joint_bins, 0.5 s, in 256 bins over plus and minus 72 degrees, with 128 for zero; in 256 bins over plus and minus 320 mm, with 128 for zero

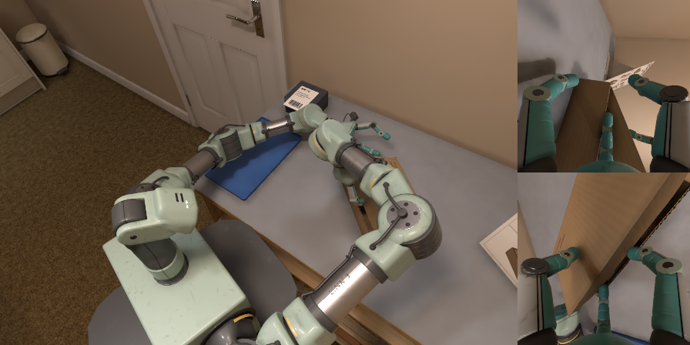R joints 109 7 -104 93 -128 105 79, 548 -6 125, 38 -19 -91, -81 41 -42, 78, tips 0 -47 147, 40 24 147, -41 24 147. L joints 63 30 -59 61 -64 52 -55, 699 75 75, 39 -89 -22, 56 4 83, 82, tips 0 48 146, 42 -25 147, -46 -18 146. Torso joints 246. Base. Camera 62 -367 978, 27 55 -79, 79 -59 -14

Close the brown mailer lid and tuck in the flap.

122 131 133 121 138 125 119 134 128 129 128 128 128 128 128 128 128 128 128 128 128 128 128 128 159 128 128 128 128 128 128 128 128 128 128 128 128 128
